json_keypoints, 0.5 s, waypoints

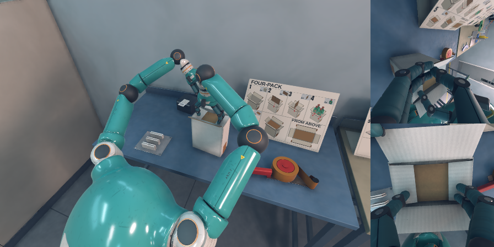R 524 22 1072, 18 2 -98, 17 -99 1, 92, tips 0 -55 146, 12 55 146, -12 53 147. L 617 99 1114, 11 -69 -71, 12 -70 70, 0, tips 0 4 144, 12 -5 146, -12 -5 146. Base. Camera -61 -374 1624, 56 53 -64, 65 -76 -5
{"right": {"points": [501.7, 19.4, 1189.7, 514.1, 76.5, 1071.0, 533.1, -33.5, 1072.6], "thumb": [0.0, -54.9, 146.1], "index": [11.5, 55.0, 146.4], "middle": [-11.5, 52.6, 147.0]}, "left": {"points": [603.8, 182.0, 1199.8, 617.8, 91.8, 1121.3, 615.5, 105.9, 1107.3], "thumb": [0.0, 3.9, 144.4], "index": [11.5, -5.0, 146.0], "middle": [-11.5, -4.6, 146.2]}, "base": [0.0, 0.0, 0.000]}

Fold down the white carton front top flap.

{"right": {"points": [503.2, 19.9, 1182.7, 514.8, 79.0, 1063.7, 534.7, -35.8, 1065.7], "thumb": [0.0, -59.0, 145.3], "index": [11.5, 55.4, 146.3], "middle": [-11.5, 54.3, 147.3]}, "left": {"points": [610.5, 164.6, 1174.9, 625.1, 74.4, 1096.4, 622.8, 88.5, 1082.4], "thumb": [0.0, 1.9, 144.3], "index": [11.5, -5.0, 145.6], "middle": [-11.5, -2.7, 146.1]}}
